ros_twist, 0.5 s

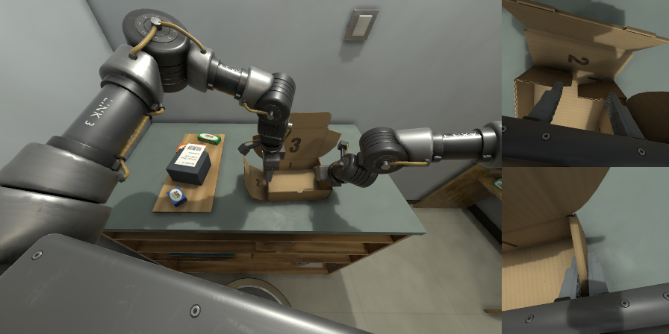R 572 -140 33, 56 17 -81, 29 -96 0, 9. L 508 55 71, 6 1 -100, 96 28 6, 61. Base. Head 14 49. Camera 120 19 532, 64 16 -75, 25 -97 0

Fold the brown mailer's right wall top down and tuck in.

right_twist: {linear: {x: -0.001, y: 0.000, z: -0.018}, angular: {x: 0.00, y: 0.00, z: 0.00}}
right_gripper: {position: 0.000}
left_twist: {linear: {x: 0.000, y: 0.000, z: 0.000}, angular: {x: 0.00, y: 0.00, z: 0.00}}
left_gripper: {position: 0.062}
cmd_vel: {linear: {x: 0.000, y: 0.000}, angular: {z: 0.000}}
head: {pan: 0.00, tilt: 0.00}
